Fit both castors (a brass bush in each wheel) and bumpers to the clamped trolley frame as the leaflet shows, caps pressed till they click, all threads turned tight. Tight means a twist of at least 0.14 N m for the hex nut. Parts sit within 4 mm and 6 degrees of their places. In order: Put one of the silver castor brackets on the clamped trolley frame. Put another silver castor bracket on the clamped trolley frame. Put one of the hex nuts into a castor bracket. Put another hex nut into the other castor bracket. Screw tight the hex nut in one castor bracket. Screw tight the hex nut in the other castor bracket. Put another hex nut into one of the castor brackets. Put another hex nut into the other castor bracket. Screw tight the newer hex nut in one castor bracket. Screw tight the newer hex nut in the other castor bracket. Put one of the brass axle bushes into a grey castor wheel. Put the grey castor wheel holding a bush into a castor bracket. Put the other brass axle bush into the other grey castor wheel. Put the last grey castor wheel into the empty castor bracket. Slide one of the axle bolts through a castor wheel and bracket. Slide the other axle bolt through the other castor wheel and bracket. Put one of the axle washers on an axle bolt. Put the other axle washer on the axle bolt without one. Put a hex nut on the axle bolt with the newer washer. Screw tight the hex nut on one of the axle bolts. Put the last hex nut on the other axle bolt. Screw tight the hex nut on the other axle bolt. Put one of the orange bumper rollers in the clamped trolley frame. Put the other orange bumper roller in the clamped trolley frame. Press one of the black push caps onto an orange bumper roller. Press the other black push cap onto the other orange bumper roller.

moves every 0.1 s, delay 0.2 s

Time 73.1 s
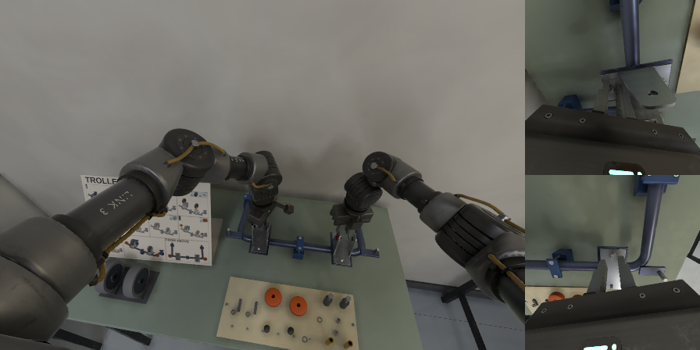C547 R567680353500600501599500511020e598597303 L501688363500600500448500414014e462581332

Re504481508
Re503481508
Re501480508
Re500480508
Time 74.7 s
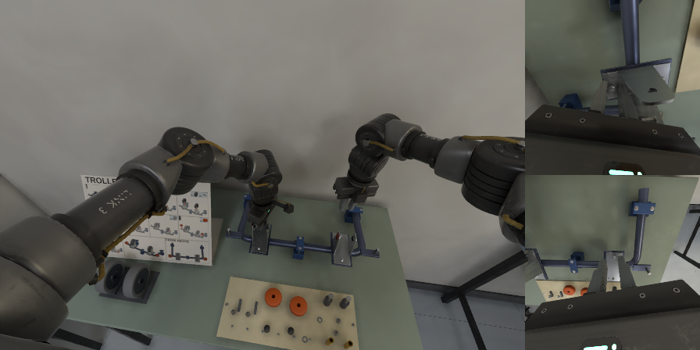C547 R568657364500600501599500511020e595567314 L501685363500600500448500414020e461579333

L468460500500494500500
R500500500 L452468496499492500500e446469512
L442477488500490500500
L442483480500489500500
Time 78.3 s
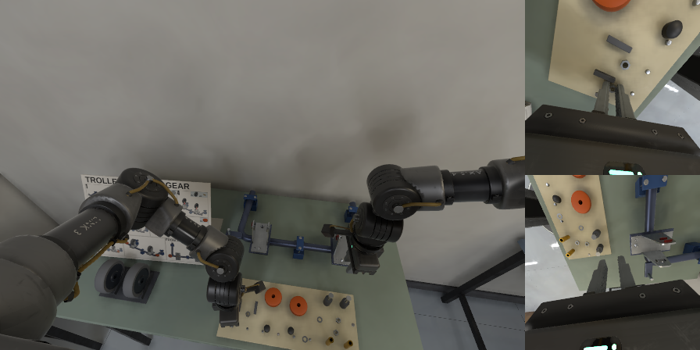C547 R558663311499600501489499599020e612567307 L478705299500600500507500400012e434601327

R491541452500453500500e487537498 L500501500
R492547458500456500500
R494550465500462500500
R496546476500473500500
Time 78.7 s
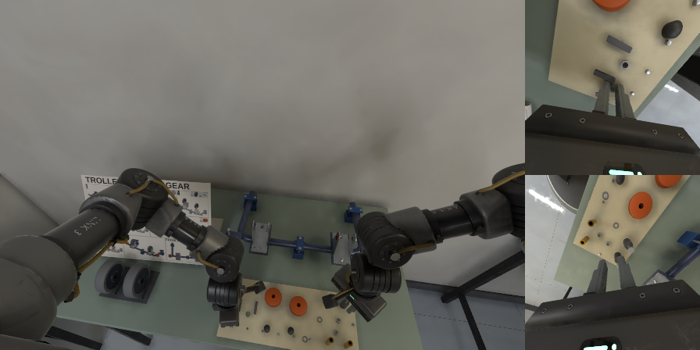C547 R554679292499600500431499572020e607581306 L478705299500600500508500400012e434601327

R498537485500485500500
R499521494
R499508498
hold
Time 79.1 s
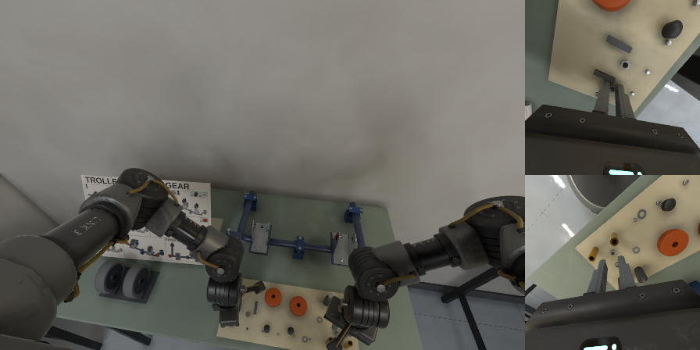C547 R553694285500600500414500552020e605594302 L478705299500600500508500400012e434601327

R500500500500500500500
hold
R500502501500497500500 L500498500
R500504501500491500500 L500492500
R500508501500483500500e503508494 L501480502500493500500e500486507
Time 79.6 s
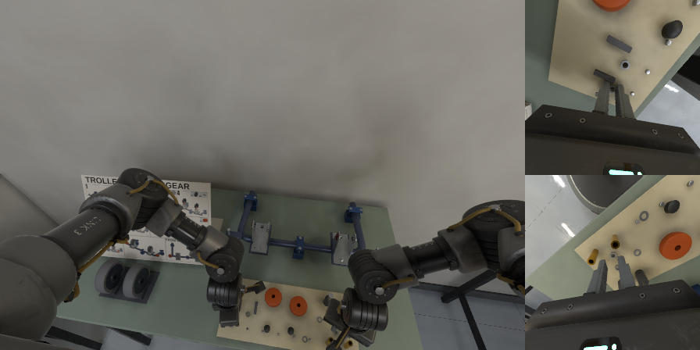C547 R553695285500600500414500551020e605594301 L478705299500600500508500400012e434601327

R501512501500476500500e503510493 L502465505500479500500e499479511
R501515502500476500500e501510494 L504459509500464500500e498477511
R501515501500483500500e498508497 L506464512500454500500e498481509
R500514501500492500500e498507497 L506471514500449500500
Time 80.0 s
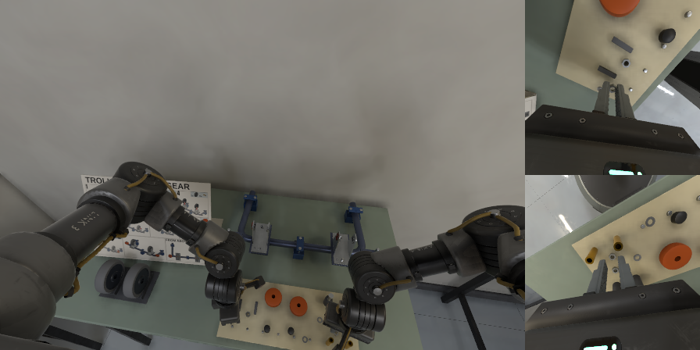C547 R553698285500600500404500529020e606597299 L479695300500600500525500403012e434595331

R500511501 L507475515500448500500
R500508500 L508478517500447500500
R500507500 L508481517500447501500
R500505499 L508483518500447500500e506481507
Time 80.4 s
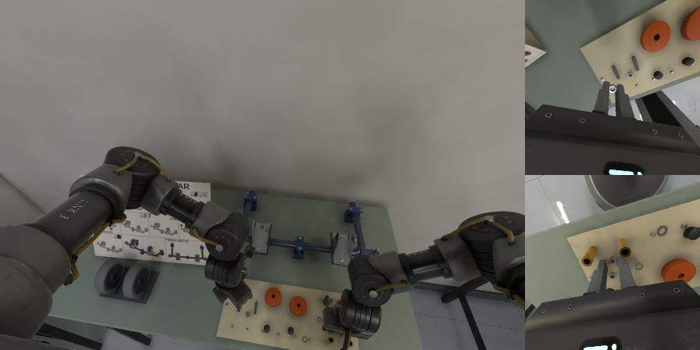C547 R553704286500600499402500518020e605600298 L482684306500600500581500441012e433589333

L508485517500446500500e506481507
R500500500501500500480 L508487518500447500500e504485505
L508489518499447500500e506484505
R500500500500500500500 L509490519500447500500e506485505
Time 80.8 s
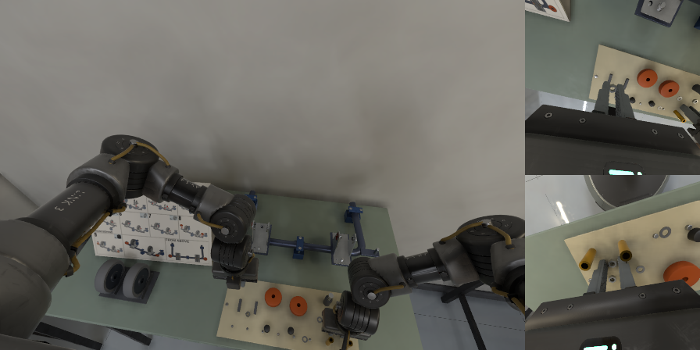C547 R553705286500600500402500518020e604601298 L484677313500600500600500509012e434583335

L509491518500447500500e504491503
L509493517500447500500e504496501
L508495518500447500500e505492502
L509496519500446500500e504493502
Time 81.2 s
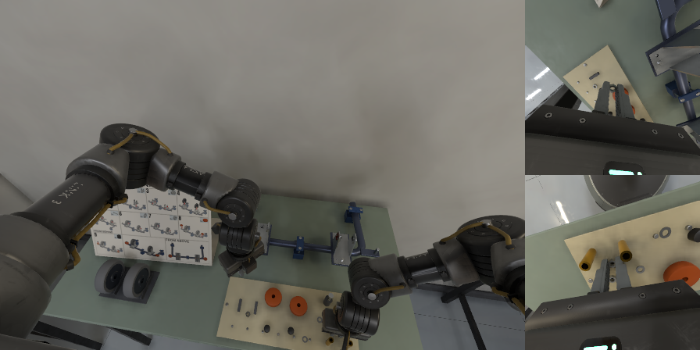C547 R553705286500600500402500518012e605601298 L488673320500600500569500572012e436579336

L509497519500447500500e503500500
L509499518500447500500e504501500
L508501517501447500500e507496501
L508502518501446500500e507500500
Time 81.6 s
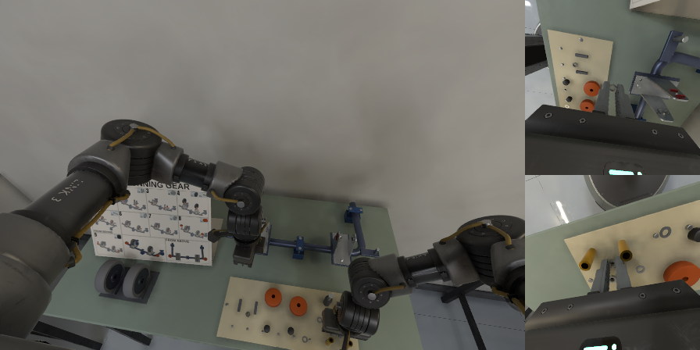C547 R553705286500600500402500518012e605601298 L491672327500600500503500600012e438578337

L508504518501447499500e504507498
L508508516500447499500
L507511516500447500500
L506517513500455500500
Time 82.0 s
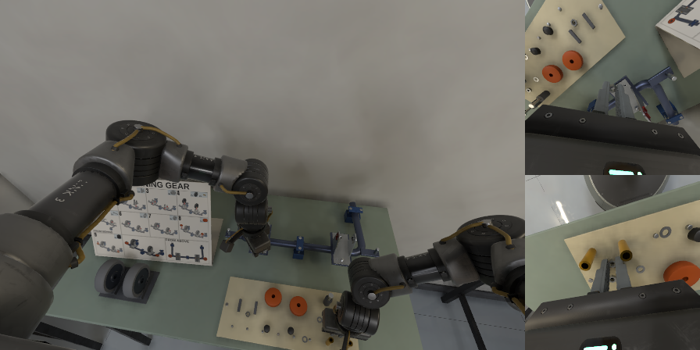C547 R553705286500600500402500518012e604600298 L495673334500600500436500577012e440580336

L505522510501467500500
L503520506501481500500
hold
L500503500
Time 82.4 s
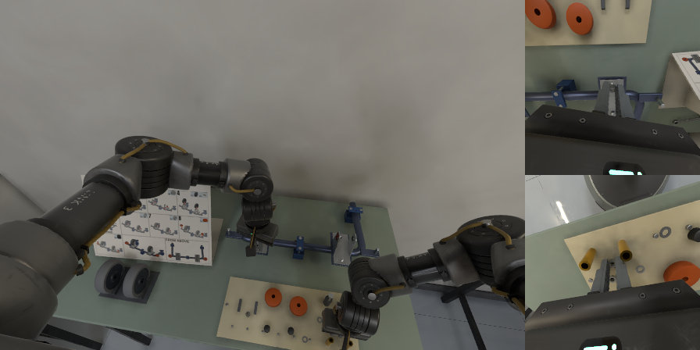C547 R553705286500600500402500518012e605601298 L497681339500600500405500531012e443588333

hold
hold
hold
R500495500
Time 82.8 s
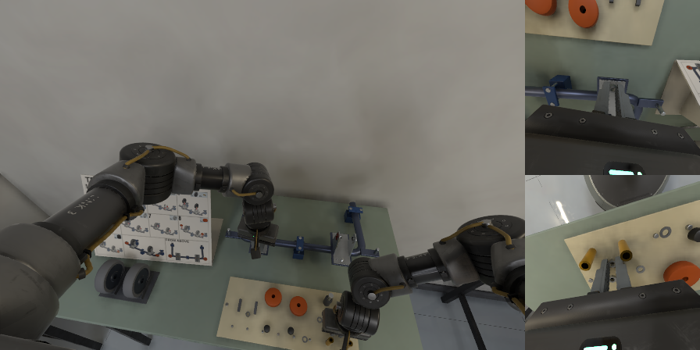C547 R553705286500600500402500518012e605601298 L497682339500600501404500528012e443588333

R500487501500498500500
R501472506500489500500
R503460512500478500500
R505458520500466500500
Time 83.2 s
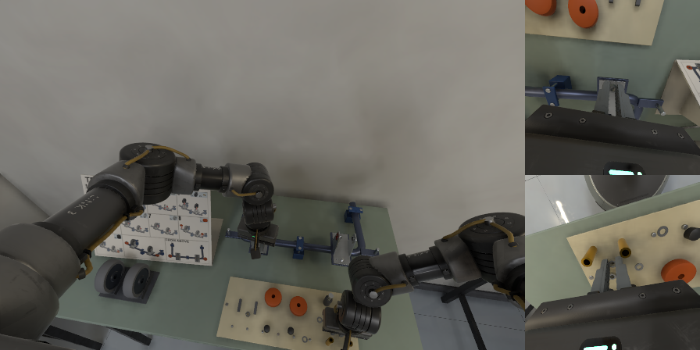C547 R553700286500600500401500513012e605597299 L497682339500600501404500528012e443588333

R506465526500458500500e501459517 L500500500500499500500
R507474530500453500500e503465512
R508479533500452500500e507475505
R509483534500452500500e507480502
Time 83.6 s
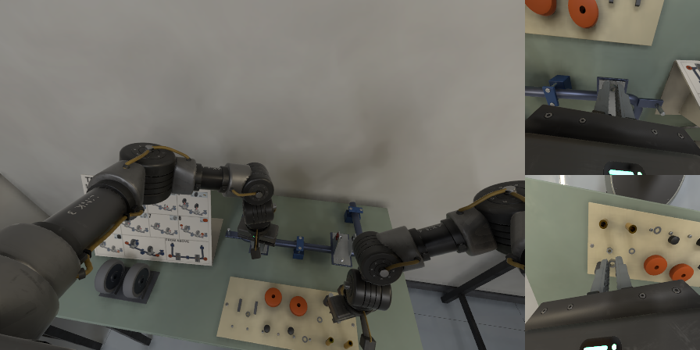C547 R556686296500600500408500461012e607582306 L497682339500600501404500527012e443588333

R508485534500452500500 L500499500
R508487535500452500500
R508488535500452500500
R508490535501452500500e498485504
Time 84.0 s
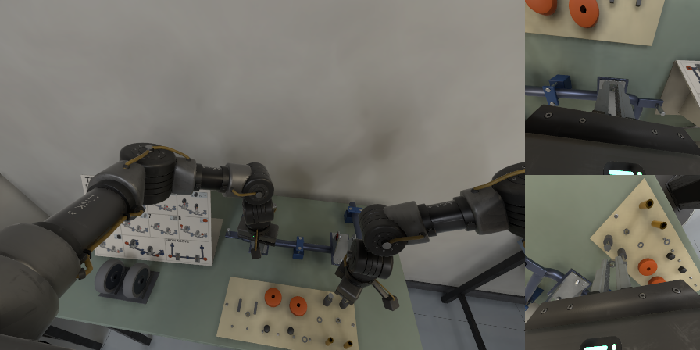C547 R559680309500600500450500413012e608573307 L497682339500600501404499527012e443588333

R508492534501451500500e498489503
R508497533500451500500e498495502
R507502530500454500500e496500502
R505511523500465500500e493508502
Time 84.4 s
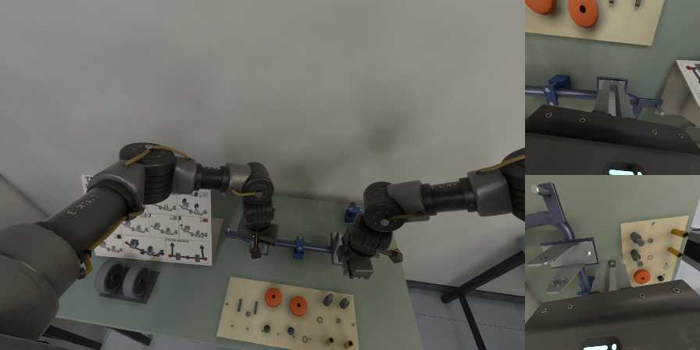C547 R562677323500600500514500401012e608568309 L497682339500600501404500527012e443588333

R503518515501477500500e493512501
R502515506501489500500
hold
hold
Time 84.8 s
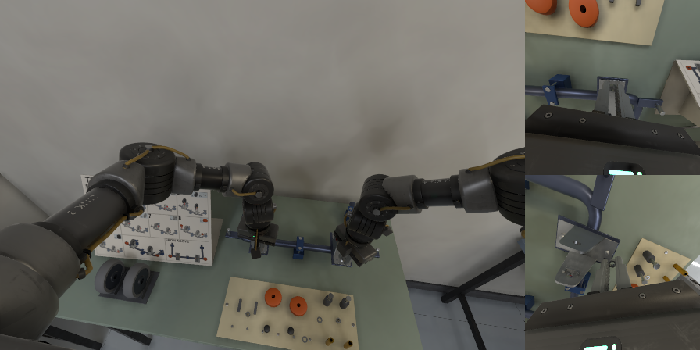C547 R564682329500600500548500412012e605572309 L497682339500600500404500527012e443588333

hold
hold
R500503505499500500500 L501504505
R500506509 L501507509499500499500
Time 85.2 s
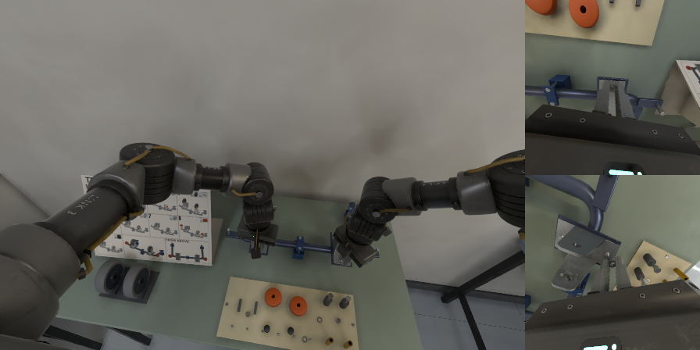C547 R564682329500600501548501412012e605572309 L497682340500600501404499527012e443588333

R500507508 L501508509
R500506503 L501507505
R501505500 L501505501
R501505499 L500504499
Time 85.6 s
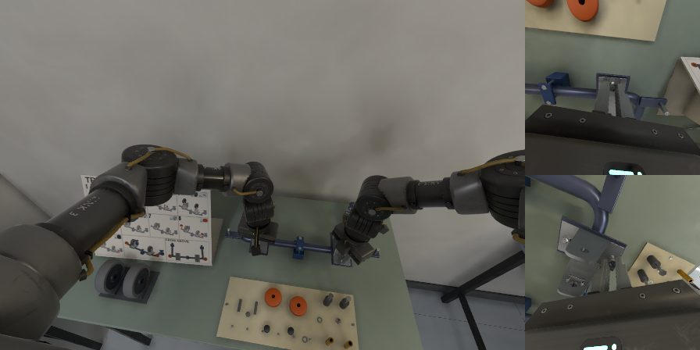C547 R564685332500600499548500412012e603573309 L498685342500600499404501527012e444589332

R500504500 L500504500
R500504500 L500506500
L500506500500500500500
hold
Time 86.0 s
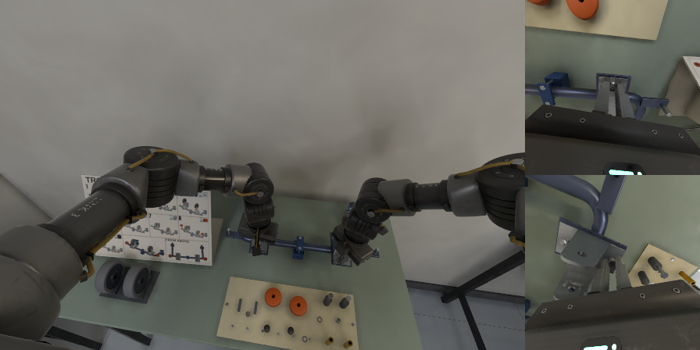C547 R564686332500600500548500412012e603575310 L498685343500600500404500528012e445590333

hold
L499502500
L499499499
L499498499
L498498499
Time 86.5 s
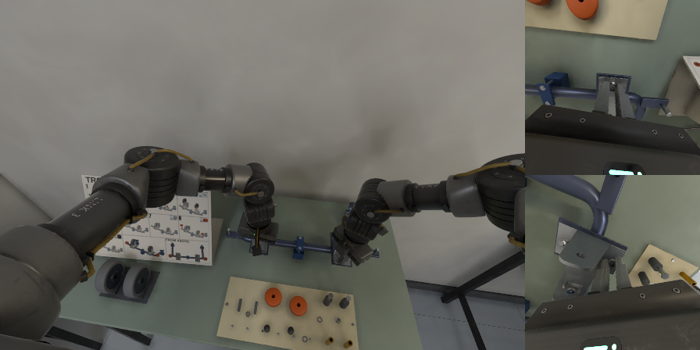C547 R564687332500600500548500412012e603575310 L498685343500600500404500528012e444590333

L499500499
L499502499
L500503499
L500503500e502498501
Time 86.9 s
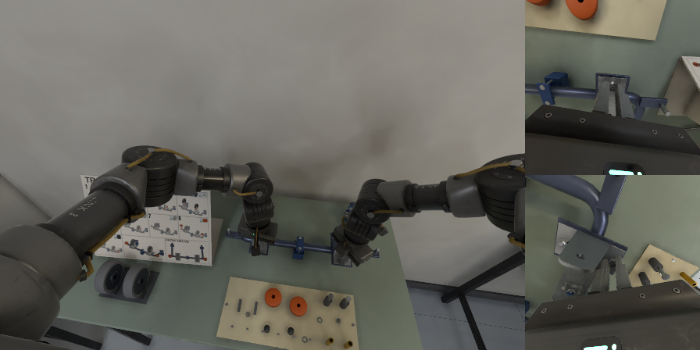C547 R564687332500600500548500412012e603575309 L497685342500600500404500527012e444590332

L500503500
L500503500
hold
hold
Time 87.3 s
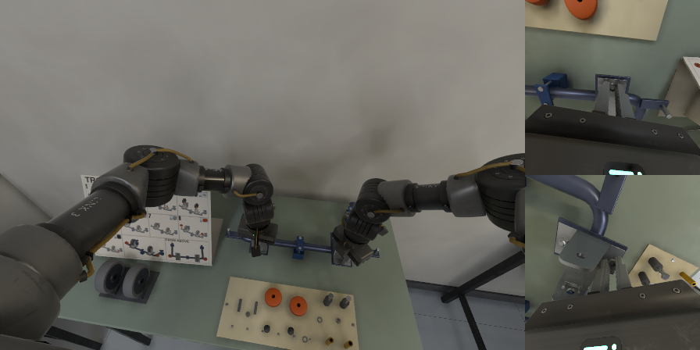C547 R564686332500600500548500412012e603575309 L497686342500600500404500528012e444589333

hold
R499502500 L500501500
R499503500500502500500 L500503500500502500500
R500502500500513500500 L500503500500513500500
R500502500500527500500 L500503500500528500500
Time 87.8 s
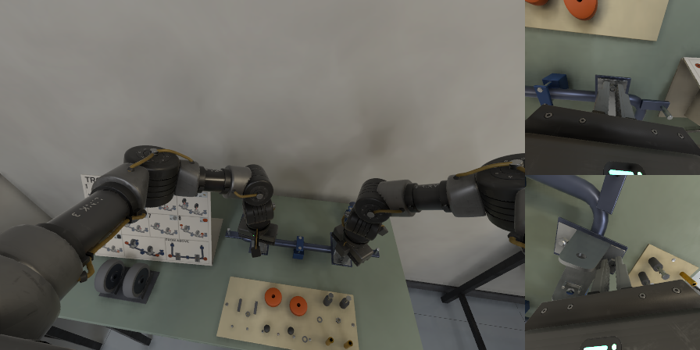C547 R564687332500600500547500412012e603575310 L497687342500600500404500528012e445590333

R500502500500544500500 L500503500500544500500
R499502500500556500500 L500503500500556500500e507486504
R499502499499562500500 L500503500500562500500
R499502499499564500500 L500503500500565500500
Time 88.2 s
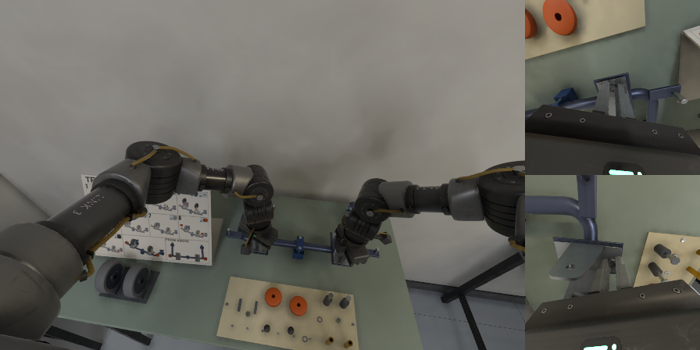C547 R564687332500600500498500400012e605579308 L497687342500600500431500572012e446586334

R499502499500565500500 L500503500500565500500e511483504
R499502499500564500500 L500503500500564500500
R499502499499564500500 L500503500501564500500e509488502
R499502499499565501500 L500503500501565499500e504496501
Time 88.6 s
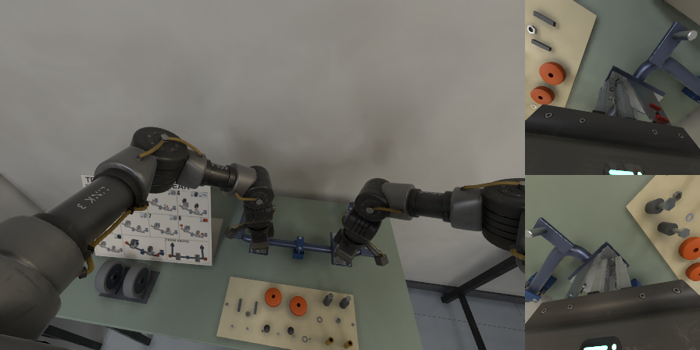C547 R564687332500600500423501437012e607585304 L497687342500600499510501600012e450579336

R499502499499565500500 L500503500500565499500e499502499
R499502499500564500500 L500503500500565500500e501502499
R499501499499565500500 L500503500500565500500e501502499
R499501499500564500500 L500503500500564500500e499503499
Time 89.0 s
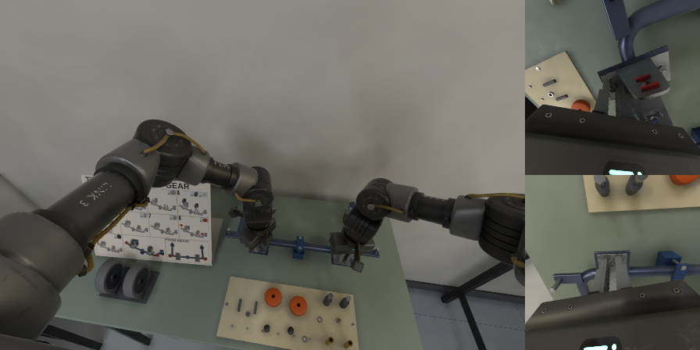C547 R564687332500600500402500518012e608591301 L497687342500600499582500557012e451578336

R499501499499564500500e500509495 L500503500500564500500e499502499
R499501499500565500500e500504498 L500503500500565499500e501500500
R499501499499565500500e500502499 L500503500500565499500e501500500
R499501499500564500500e500502499 L500502500500564500500e500502499
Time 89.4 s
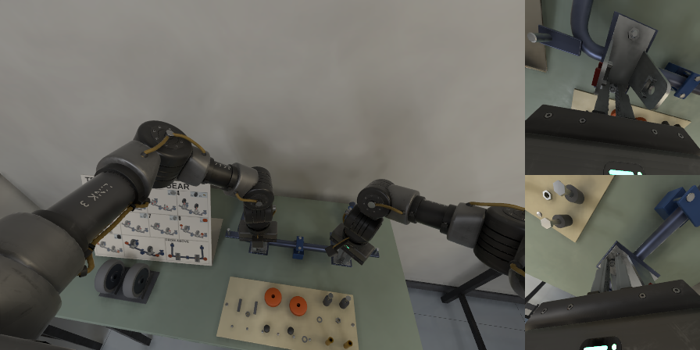C547 R564687332500600500450500587012e609595299 L497687342500600499597500474012e451578336

R498501499499565500500e500499500 L500502500500565500500e500502499
R498501499500565500500e500501499 L500502500500565500500e500502499
R498501499500564500500e500500500 L500502500500565499500e500501500
R499501499500564501500e500502499 L500502500500564499500e500501500
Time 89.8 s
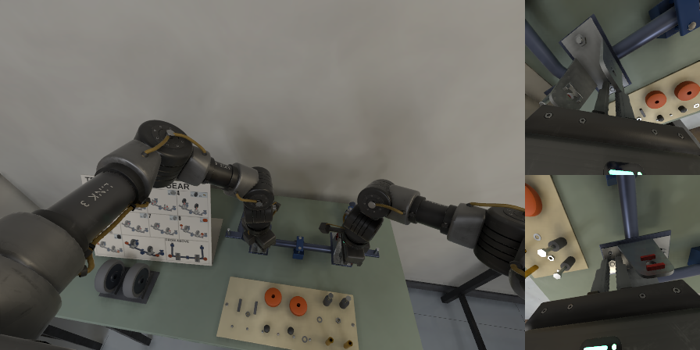C547 R564687332500600500534500594012e609595299 L497687342500600500543500410012e451578336

R499501499500565501500e500499501 L500502500500565499500e501500500
R499501499500563500500 L500502500500563500500e501502499
R499501500499554500500e499501500 L500502500500554500500e499504499
R499501500499542501500e499499501 L500502500500542500500
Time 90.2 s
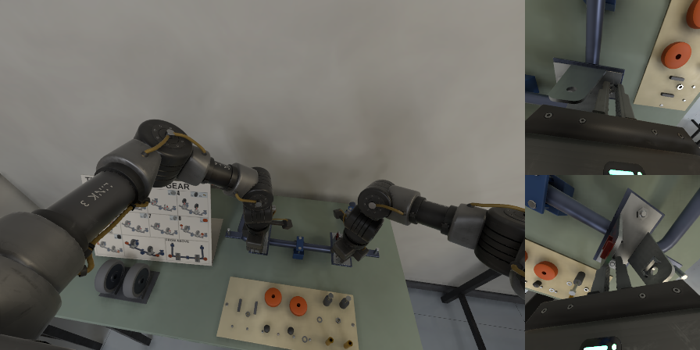C547 R564687332500600500593499537012e609595299 L497687342500600500460500408012e451578336

R499501500500524500500 L500502500500524499500
R499501500500510500510 L500502500500510500510
R499501500500502500508 L500502500500502500508
hold
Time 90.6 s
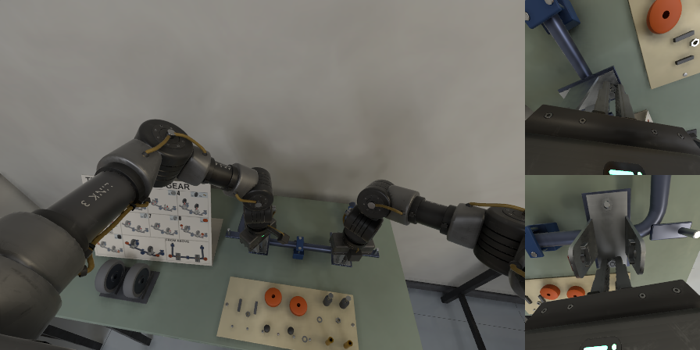C547 R564687332500600500600500498014e609595299 L497687342500600500428500430012e451578336

R500500500
R500500500500498500500 L500500500500498500500
R500499500500487500500 L500500499500487500500
R500499500500473500500 L500500499500473500500
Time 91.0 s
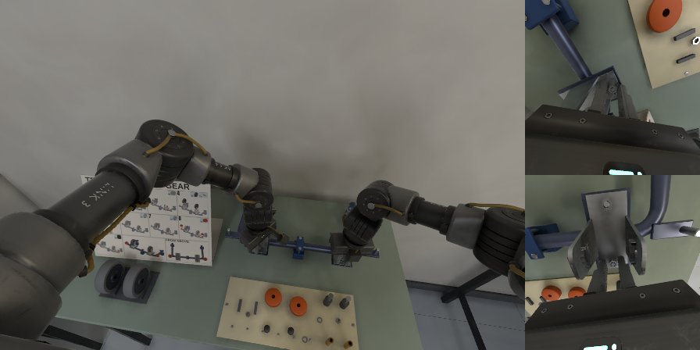C547 R564688332500600500600500499020e609595299 L497688342500600500429500430020e452578335

R500499500500456500500 L500500499500456500500
R500499500500444500500e500486507 L500499500500444500500
R500499500500438500500 L500499500500438500500
R500499499499436500500 L500500500500436500500
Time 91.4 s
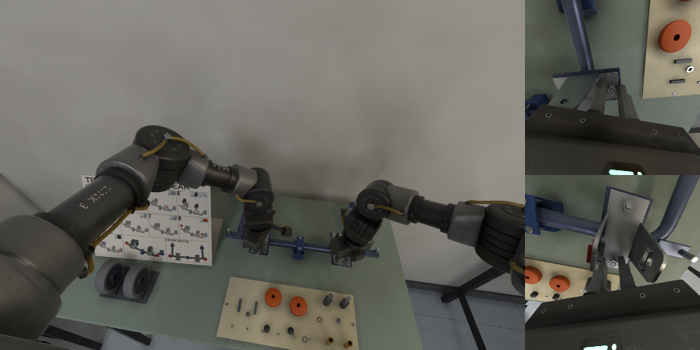C547 R564687332500600500587500549020e608592301 L497688342500600500473500404020e449582335

R500500499499436500500 L500500500500436500500
R500499500500436501500e497484509 L500500500500436500500
R500499500500436501500 L500499500500437500500
R500499500500436501500 L500500499500436500500
